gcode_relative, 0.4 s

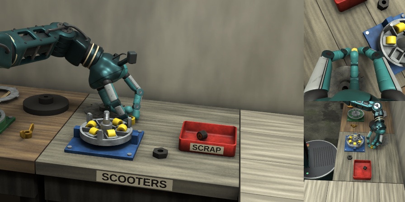R 454 -457 14, -37 -44 -82, -40 87 -29, 16, tips 0 -17 151, 16 9 154, 12 -7 130. Base. Camera -639 -407 489, 93 -9 -37, -8 -100 5

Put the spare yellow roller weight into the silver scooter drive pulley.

G91 G1 X1.5 Y-4.3 Z14.6 A1.2 B-4.0 C-3.7 S1.1
